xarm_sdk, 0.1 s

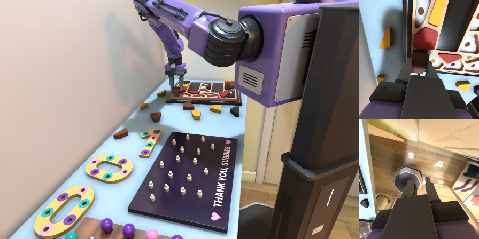R 353 -349 143, 0 0 -100, -21 -98 0, 33. L 549 213 61, 0 0 -100, -61 -79 0, 38. Base. Camera -458 569 473, 82 -29 -49, -37 -93 -6
right.set_servo_cartesian([352.8, -349.3, 142.9, 179.9, -0.2, -12.2])
right.set_gripper_position(297)
left.set_servo_cartesian([548.9, 212.6, 60.8, -179.9, -0.2, -37.4])
left.set_gripper_position(346)
base.move(0.0, 0.0, 0.0)

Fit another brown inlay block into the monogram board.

right.set_servo_cartesian([352.8, -349.4, 142.8, 179.9, -0.2, -12.2])
left.set_servo_cartesian([549.0, 212.6, 57.1, -179.9, -0.2, -37.1])
left.set_gripper_position(5)
